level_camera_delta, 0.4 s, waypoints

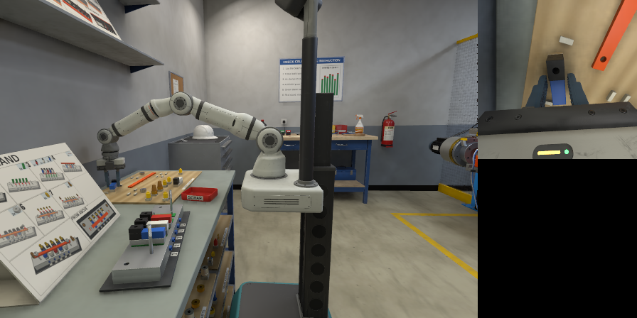R -587 311 1128, 0 100 0, 96 0 29, 32. Base. Camera 347, 0 18 98, 100 2 0

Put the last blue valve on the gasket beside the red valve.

R501502501500500500478 B500500500
